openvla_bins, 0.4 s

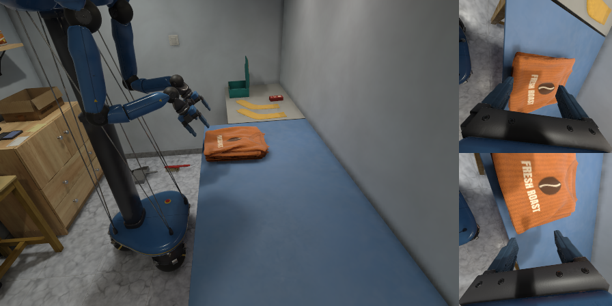R -147 -120 1225, 56 68 47, 82 -50 -26, 74. L -160 -235 1405, 56 68 47, 82 -51 -26, 87. Base. Camera 1528, -6 -84 -54

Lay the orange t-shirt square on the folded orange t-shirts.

140 100 109 127 125 132 255 140 98 113 128 126 132 255 128 128 128
